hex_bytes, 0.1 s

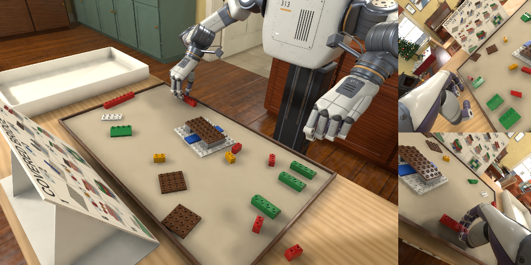R -45 484 903, 0 100 0, -72 0 -69, 11, tips 15 34 124, 23 59 125, 6 59 125, -10 41 58, -21 39 52. L 267 338 456, 0 100 0, 83 0 55, 15, tips 17 -26 106, 17 -68 108, 6 -43 74, -10 -40 66, -22 -39 59. Base. Camera 519, 2 59 81, 100 -3 0

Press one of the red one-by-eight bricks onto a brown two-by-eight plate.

8318247557FE7FE81FFFF800800800800800800800800800800800800800800800800800800800800800D81800800800800800800800800800800800800800800800800800800
